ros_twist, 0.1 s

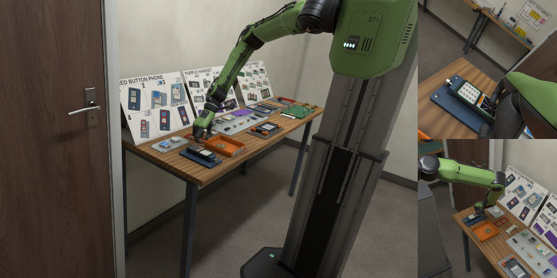R 197 -495 60, 0 0 -100, 99 15 0, 25, tips 17 19 106, 17 74 108, 6 43 74, -10 40 66. Base. Camera 1046 276 584, -69 -60 -40, -68 72 10

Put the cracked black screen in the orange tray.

twist: {linear: {x: 0.085, y: 0.004, z: 0.030}, angular: {x: -0.02, y: -0.02, z: -0.12}}
gripper: {position: 0.025}
thumb: {thumb_x: 0.000, thumb_y: 0.000, thumb_z: 0.000}
index: {index_x: 0.000, index_y: 0.000, index_z: 0.000}
middle: {middle_x: 0.000, middle_y: 0.000, middle_z: 0.000}
ring: {ring_x: 0.000, ring_y: 0.000, ring_z: 0.000}
cmd_vel: {linear: {x: 0.000, y: 0.000}, angular: {z: 0.00}}
